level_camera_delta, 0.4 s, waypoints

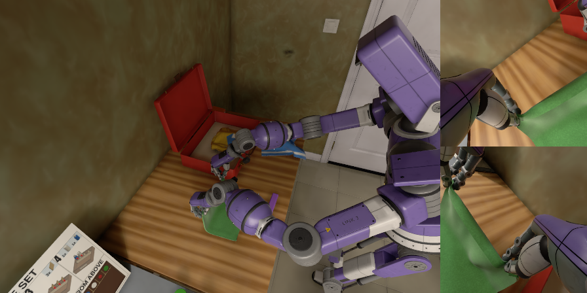R -29 887 776, 0 100 0, -100 0 -4, 0, tips 16 37 125, 26 47 125, 4 49 125, -13 47 121. L -96 885 596, 0 100 0, 91 0 -41, 0, tips 11 -39 125, 19 -52 126, 4 -52 126, -13 -47 122. Base. Camera 1009, -2 67 74, 100 3 0

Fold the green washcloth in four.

R530519488500503499500t501525489i493488495m500494497 L538517483499503499500t507473488i501515493m501509496r500499500 B500500500
